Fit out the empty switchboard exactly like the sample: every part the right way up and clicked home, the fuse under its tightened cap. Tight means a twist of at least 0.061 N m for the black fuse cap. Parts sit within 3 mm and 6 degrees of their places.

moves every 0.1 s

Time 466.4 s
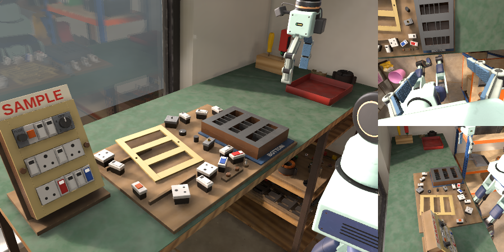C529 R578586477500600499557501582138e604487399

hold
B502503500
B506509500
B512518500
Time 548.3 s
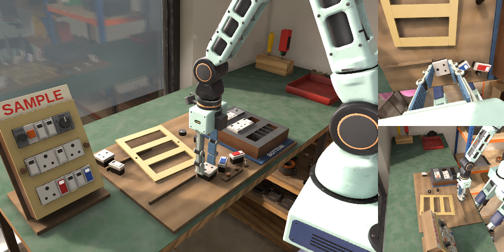C529 R515641444500600500563500578043e554497417

hold
R500498500500500500492
R500494500
R500485500
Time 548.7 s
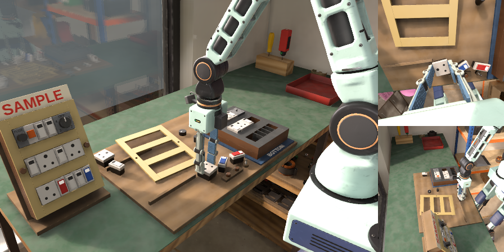C529 R515640444500600500563500578043e555496416

R500474500
R502466502500502500500
R504465506500504500500
R510471515499511500500
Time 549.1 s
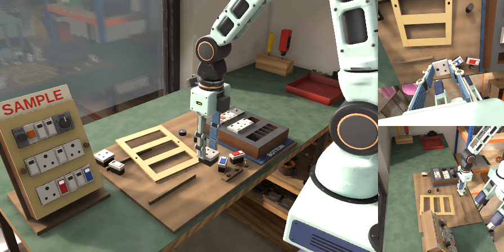C529 R516628445500600500564500577043e564491410

R518480527499520499500
R525490539500528499500
R531497547500534500500
R533501550500536500500
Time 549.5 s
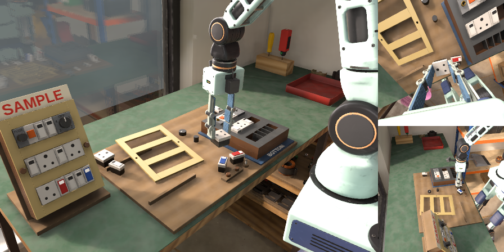C529 R525621458500600499586500550043e568491411

R533502550500536499500
R532501550501537499500
R533501550501537499500
R534501550501537500500
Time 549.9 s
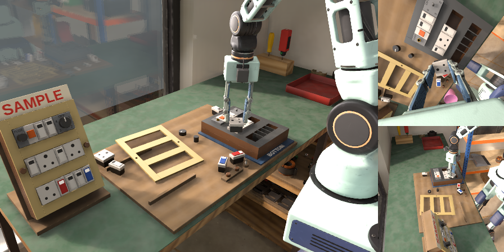C529 R542621483500600498599500489043e566494421

R533501549500537500500
R532501548500535499500
R528502543501531499500
R522503533501525499500
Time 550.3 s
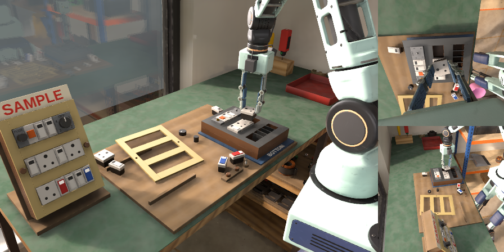C529 R556622503500600498580499440043e564500433

R514504520501515500500
R507504510501507500500
R502503504
R500502501
